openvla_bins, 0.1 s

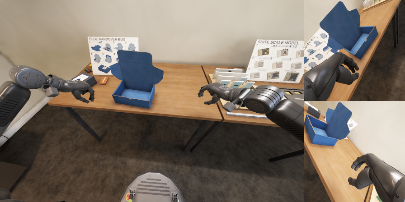R 273 -13 530, -12 40 91, -39 -86 33, 30, tips 15 24 124, 24 69 125, 7 69 125, -10 40 66, -21 39 60. L -328 -6 528, 2 66 75, -62 60 -51, 4, tips 15 -37 124, 24 -56 125, 6 -56 126, -10 -40 67, -21 -39 60. Base. Head 4 43. Camera 1326, -1 -67 -74

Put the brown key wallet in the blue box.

128 128 128 128 128 128 80 128 128 128 128 128 128 128 128 128 128 128 128 128 128 128 128 128 128 128 128 128 12 128 128 128 128 128 128 128 128 128 128 128 128 128 128 128 128 128 128 128 128
